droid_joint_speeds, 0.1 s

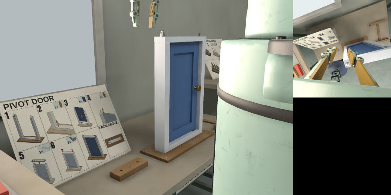R joints 32 29 108 5 42 -11, 646 -357 521, 4 5 -100, -42 -91 -6, 52. Torso joints 222. Base. Camera -28 397 455, 64 -73 -23, -75 -66 -1

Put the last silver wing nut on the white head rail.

[-0.05, 0.26, -0.07, 0.08, -0.14, -0.73, 0.70, 0.000, 0.000, 0.000, 0.00]
